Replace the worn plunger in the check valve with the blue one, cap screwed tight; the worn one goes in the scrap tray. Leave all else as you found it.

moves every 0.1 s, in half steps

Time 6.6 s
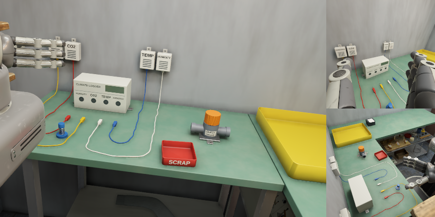C524 R410548462557507582582500442152t500408676i530590678m500590678r470590678e369449378

hold
B505500494
B518500479
B531499464
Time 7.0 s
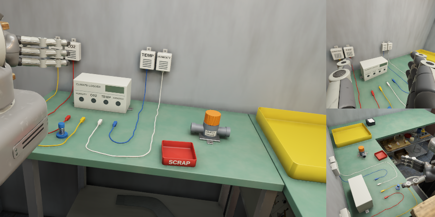C524 R416548467561507579579500439152t500408676i530590678m500590678r470590678e371449383

R504504510 B537499458
B531499465
B516500481
hold
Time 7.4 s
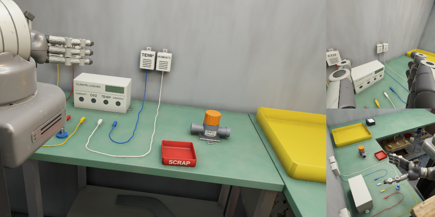C524 R429549479567507574574500432152t500408676i530590678m500590678r470590678e378449401

hold
hold
R502502504
hold
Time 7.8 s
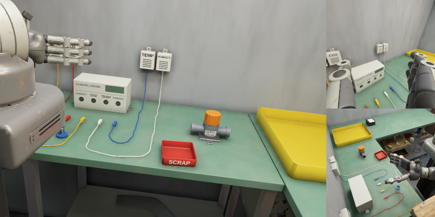C524 R428548479567507574574500433152t500408676i530590678m500590678r470590678e377449400

hold
hold
hold
R510500504508504512500t500506500i500494500m500494500r500494500
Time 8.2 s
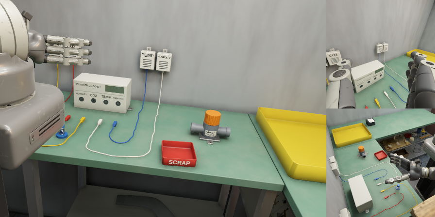C524 R428548478567507574574502433152t500408676i530590678m500590678r470590678e377449400

R523500507518512529500t500512500i500488500m500488500r500488500
R545502512530522547500t500511500i500489500m500489500r500489500
R563504515544532565500t500509499i500490499m500490499r500490499
R572504517553538573500t500507499i500490499m500490499r500490499
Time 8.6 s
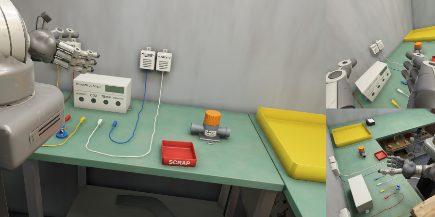C524 R437549481575515565555540427133t500420676i530577678m500577678r470577678e386445404

R576504516558542574500t500507500i500489500m500489500r500489500
R579504513560546571500t500507500i500488500m500488500r500488500
R580504511562550566500t500507500i500488500m500488500r500488500
R583504511564554561500t500508499i500488500m500488500r500488500
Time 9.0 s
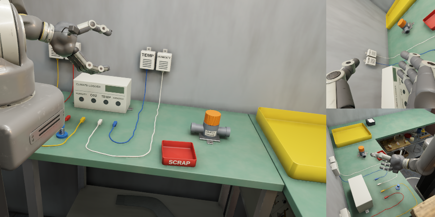C524 R458551484583533545489589455107t500429676i530560678m500560678r470560678e402440407

R582506510564558558500t500508499i500488500m500488500r500488500
R583506508566560555500t500509499i500495500m500495500r500495500
R584506507566562549500t500510500i500495500m500495500r500495500
R584508504566564543500t500511500
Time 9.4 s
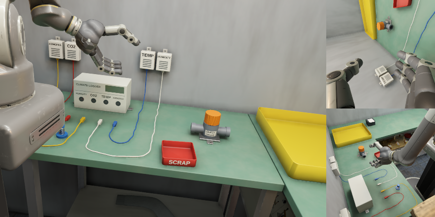C524 R476553485583549526446582519089t500439676i530552678m500552678r470552678e414438410

R581508504565568541500t500500501i500499500m500499500r500499500
R582508503566570536500t500506500i500495500m500495500r500495500
R582510503566572534500t500502500i500499500m500499500r500499500
R581512501565576532500t500504500
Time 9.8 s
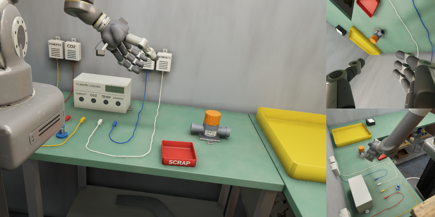C524 R494555485578562509458541581082t500444676i530549678m500549678r470549678e424439413

R579510500563578528500t500501500
R579510500561580524500t500510500i500496500m500496500r500496500
R578512499558582521500t500503500i500501500m500501500r500501500
R575514499557582517500t500505500i500498500m500498500r500498500
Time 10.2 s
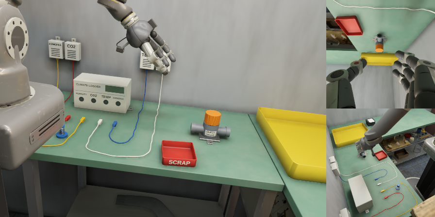C524 R512558485567574495516493598076t500449676i530548678m500548678r470548678e434443419

R574516498555584516500t500499500i500502500m500502500r500502500
R571514498555586513500
R569514496552588510500
R566518497549590508500
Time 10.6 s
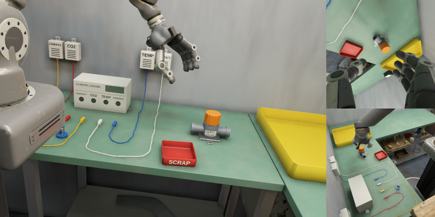C524 R527562484553584486574463556077t500448676i530549678m500549678r470549678e445449424

R565518495547590507500
R562518496546590505500
R559520493544592504500e553532512
R556522493543596503500
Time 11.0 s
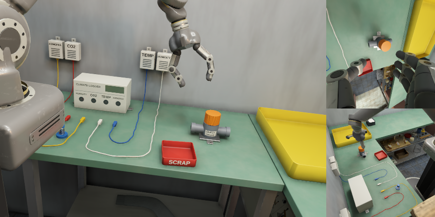C524 R541567483538591483589459479078t500448676i530549678m500549678r470549678e456456428

R552522495538596501500
R548522497536596502500
R545524494533596502500
R543524493531598503500
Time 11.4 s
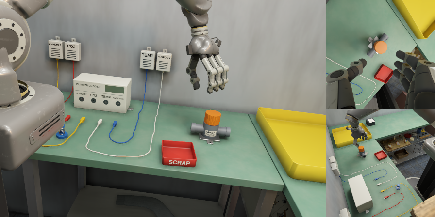C524 R551572482523596485546475415078t500448676i530549678m500549678r470550678e465466432

R539526494530598502500
R534526495526600501500
R528528495523600504500
R524530494522600506500e534532500
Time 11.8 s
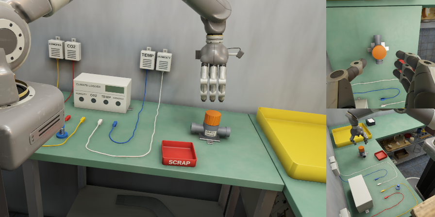C524 R558579481511599491471494404078t500448676i530549678m500549678r470550678e473475434

R521530494520600504500e530528499
R515530495516598506500
R508530497515590507500
R507522498510568506500
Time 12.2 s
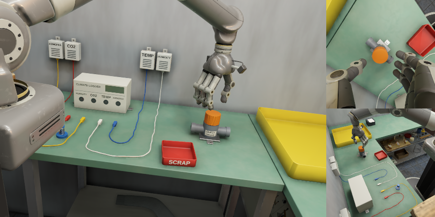C524 R560585480502600497419500441078t500448676i530549678m500549678r470550678e479482435

R503514497506542505500
R500506500503520503500
hold
hold
hold
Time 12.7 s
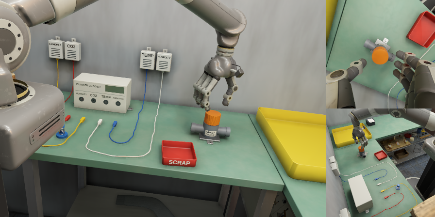C524 R561587480499600500409499459078t500448676i530549678m500549678r470550678e480484435

R500510497498502499500t500505500i500495500m500495500r500495500
R500522497498506499500
R501534498500510500500t500505500i500495500m500495500r500495500
R504540498501512498500t500505500i500495500m500495500r500495500
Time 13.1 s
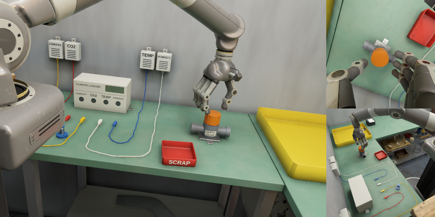C524 R561591480500600500407499463069t500452676i530545678m500545678r470545678e480486436

R503540497501512498500t500505500i500495500m500495500r500495500
R500536500500510500500t500505500i500495500m500495500r500495500
R499524502500508500500t500505500i500495500m500495500r500495500
R500514500t500505500i500495500m500495500r500495500
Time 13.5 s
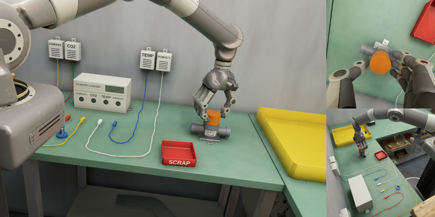C524 R561599480500600500404500471059t500457676i530540678m500540678r470540678e481490438

R500504500t500505500i500495500m500495500r500495500
Rt500505500i500495500m500495500r500495500
Rt500500499i500495500m500500499r500495500
Ri500495500r500495500
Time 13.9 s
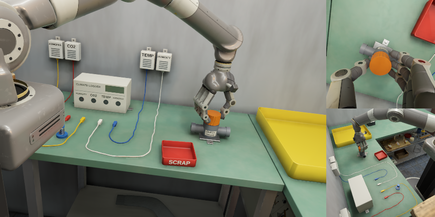C524 R561599480500600500404500471054t500460676i530534678m500538678r470534678e481491438

Ri500495500r500495500
Ri500495500r500495500
Ri500495500m500501500r500495500
Ri500495500r500495500
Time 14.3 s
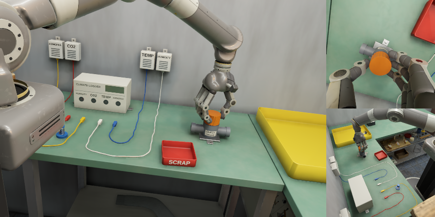C524 R561600480500600500404500471056t500459676i530528678m500538677r470528678e481491438

Ri500495500r500495500
Ri500495500r500495500
Ri500495500r500495500
Ri500495500r500500499
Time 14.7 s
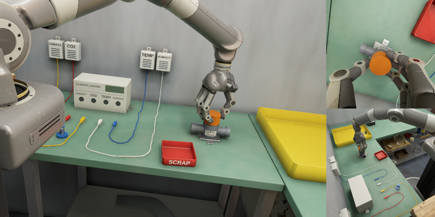C524 R561599480500600500404500471057t500459675i530521679m500539677r470523678e481491438

R500500500i500499500r500499500
Rt500510498i500496498m500496500r500494498
Rt500520496i500491497m500490499r500489497
Rt500527493i500487495m500487498r500486495
Rt500525493i500487495
Rt500526492i500486495m500486497r500485495
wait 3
R498498499
hold
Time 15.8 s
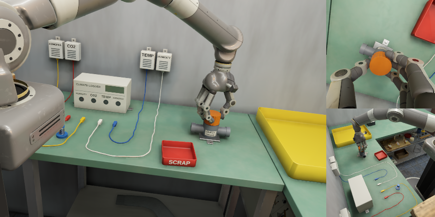C524 R561600480500600500404500471051t500462675i530520678m500537678r470521678e481491438

hold
R498498499500468500500
R498498499500432500500
R498498499500408500500
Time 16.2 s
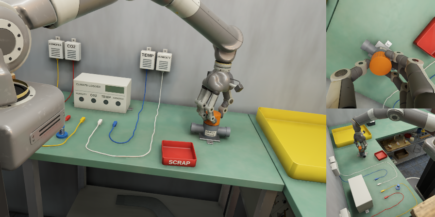C524 R561600480500600500419500442051t500462675i530519677m500537678r470521678e482490436

R498498499500396500500
R497498497501390498500
R497498497501390498500
R497498497500390500500
